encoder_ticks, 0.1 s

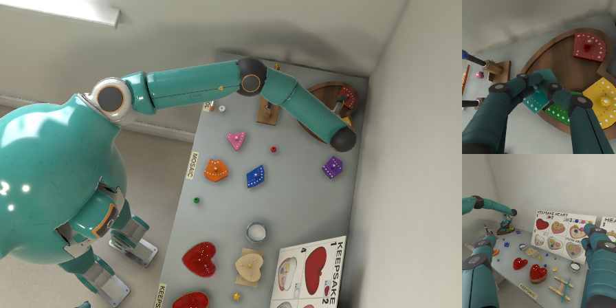R joints 15 60 28 135 112 -51 76, 365 -201 378, 50 86 -7, 86 -51 -1, 126, tips 0 -75 146, 12 74 147, -12 74 147. L joints 91 71 -122 56 -85 90 13, 382 659 72, -52 49 -70, 86 35 -39, 0, tips 0 9 145, 12 -3 144, -12 -14 147. Torso joints 483. Base. Camera 601 -98 1592, -21 30 -93, 79 61 2
2216,2735,2372,3584,3319,1470,2911,126,0,-75,146,12,74,147,-12,74,147,3083,2852,658,2684,1076,3066,2199,0,0,9,145,12,-3,144,-12,-14,147,483,0,0,2048

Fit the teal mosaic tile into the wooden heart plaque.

2216,2735,2372,3584,3320,1470,2910,126,0,-75,146,12,74,147,-12,74,147,3060,2836,661,2658,1078,3050,2194,0,0,4,143,12,-3,145,-12,-5,144,483,0,0,2048
